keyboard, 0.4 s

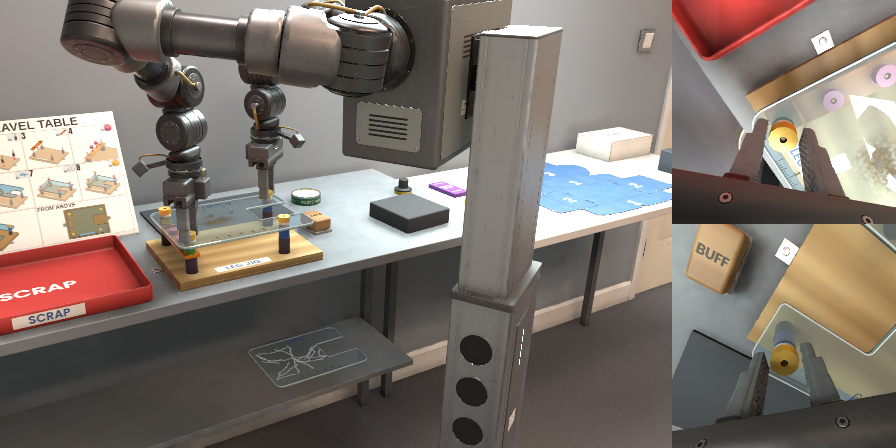R -154 499 1490, 0 100 0, -24 0 -97, 32. L -283 499 1224, 0 100 0, 18 0 98, 31. Base. Camera 1453, 1 36 93, 100 -2 0

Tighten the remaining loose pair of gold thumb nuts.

R> r2 w1 q47 L> r2 q47
